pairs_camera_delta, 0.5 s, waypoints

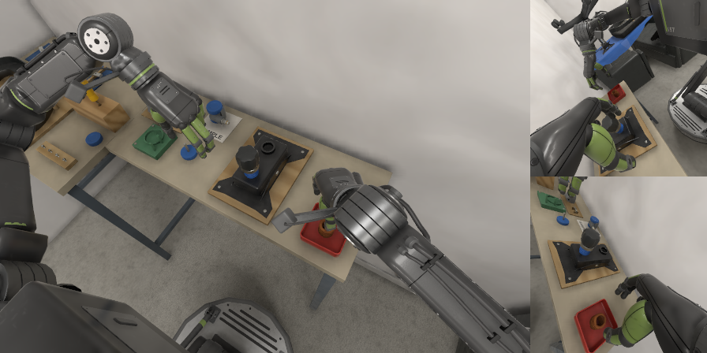R 118 60 555, 9 50 86, -7 -86 51, 62, tips 15 8 124, 24 85 126, 7 85 125, -10 40 66, -21 39 59. L -161 -73 583, 8 52 85, -85 -41 33, 76, tips 15 -1 125, 24 -92 126, 6 -93 125, -10 -40 66, -22 -39 60. Base. Camera 664, -8 -51 -85

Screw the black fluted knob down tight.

R: position x=+0 y=+0 z=+0 rotation rx=+0.0 ry=-0.1 rz=+0.0 grip=+1 thumb thumb_x=+0 thumb_y=-1 thumb_z=+0 index index_x=+0 index_y=+0 index_z=+0 middle middle_x=-1 middle_y=+1 middle_z=+0 ring ring_x=+0 ring_y=+0 ring_z=+0 little little_x=+0 little_y=+0 little_z=+0 | L: position x=+2 y=+0 z=-1 rotation rx=+0.0 ry=+0.1 rz=+0.2 grip=-1 thumb thumb_x=+0 thumb_y=+0 thumb_z=+0 index index_x=+0 index_y=+0 index_z=+0 middle middle_x=+0 middle_y=-1 middle_z=+0 ring ring_x=+0 ring_y=+0 ring_z=+0 little little_x=+0 little_y=+0 little_z=+0 | base forward=+0 left=+0 turn_left=+0.0
